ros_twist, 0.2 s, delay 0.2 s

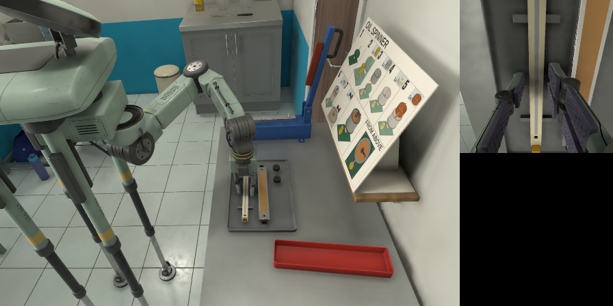R 574 -56 28, 0 0 -100, 100 -9 0, 30. Base. Camera 554 -779 778, -2 77 -63, 100 -4 -8

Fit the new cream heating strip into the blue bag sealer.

twist: {linear: {x: 0.000, y: 0.000, z: 0.000}, angular: {x: 0.00, y: 0.00, z: 0.00}}
gripper: {position: 0.013}
cmd_vel: {linear: {x: 0.000, y: 0.000}, angular: {z: 0.00}}
